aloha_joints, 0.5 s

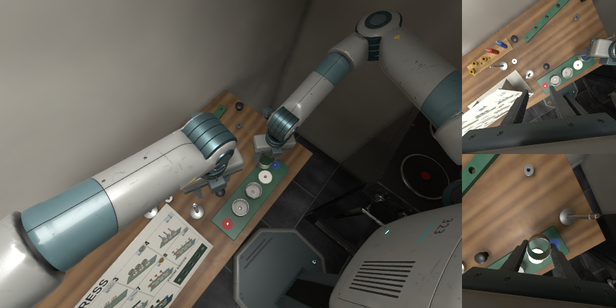R joints 81 36 -114 121 -113 70 -53, 458 -157 76, 1 0 -100, -57 -82 0, 60. L joints 104 32 -102 127 -84 79 -106, 464 106 298, 0 0 -100, -32 -95 0, 55. Torso joints 900. Base. Camera 333 211 876, 26 -33 -91, -70 -72 6
[1.807, 0.561, -1.785, 2.212, -1.470, 1.378, -1.851, 0.43, 1.420, 0.626, -1.998, 2.119, -1.975, 1.214, -0.932, 0.47, 0.900, 0.000, 0.000, 0.000]

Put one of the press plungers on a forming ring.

[1.789, 0.749, -1.824, 1.956, -1.464, 1.417, -2.133, 0.37, 1.372, 0.553, -2.013, 2.194, -2.053, 1.249, -0.769, 0.39, 0.900, 0.000, 0.000, 0.000]
